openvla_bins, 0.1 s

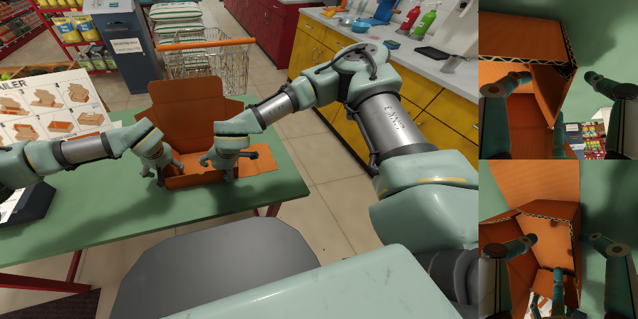R -68 19 611, -22 32 92, -48 79 -38, 74, tips 0 -45 147, 38 22 146, -39 22 147. L -269 17 637, -18 29 94, -68 65 -33, 92, tips 0 54 146, 47 -27 146, -47 -27 147. Base. Camera 547, 0 -64 -77

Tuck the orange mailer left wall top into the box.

128 128 128 128 128 128 131 128 128 128 128 128 128 128 128 128 128 128 128 128 128 128 165 128 128 128 128 128 128 128 128 128 128 128 128
